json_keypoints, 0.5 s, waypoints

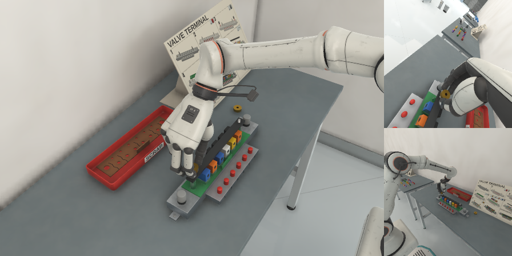R 637 89 947, 1 0 -100, 7 100 0, 20, tips 22 45 177, 34 87 178, 9 86 178, -14 61 79, -31 59 72. Base. Camera 306 631 1695, 38 -61 -69, -86 -51 -1
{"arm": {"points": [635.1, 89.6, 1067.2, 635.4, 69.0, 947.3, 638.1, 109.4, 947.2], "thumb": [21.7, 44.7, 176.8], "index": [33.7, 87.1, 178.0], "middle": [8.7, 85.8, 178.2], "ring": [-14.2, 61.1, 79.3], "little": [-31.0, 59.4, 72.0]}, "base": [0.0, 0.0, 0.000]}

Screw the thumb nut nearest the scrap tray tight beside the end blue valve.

{"arm": {"points": [636.3, 91.5, 1057.3, 635.4, 78.5, 937.4, 637.2, 104.3, 937.3], "thumb": [22.3, 57.6, 173.1], "index": [32.6, 80.4, 176.1], "middle": [8.1, 79.4, 175.0], "ring": [-14.4, 61.5, 79.0], "little": [-30.4, 59.1, 72.3]}}
